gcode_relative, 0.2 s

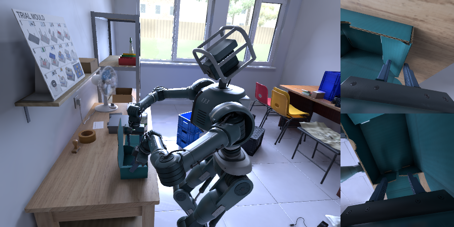R 459 -126 78, 0 0 -100, 100 1 0, 55. L 453 76 69, 48 -12 -87, 0 99 -14, 34. Base. Camera 370 893 703, -10 -92 -38, -99 9 6

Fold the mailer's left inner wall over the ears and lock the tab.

T1 G91 G1 X0.0 Y0.0 Z0.0 A0.0 B0.0 C0.0 S54.8
T2 G91 G1 X1.9 Y0.2 Z-7.4 A3.2 B-2.5 C1.2 S30.5
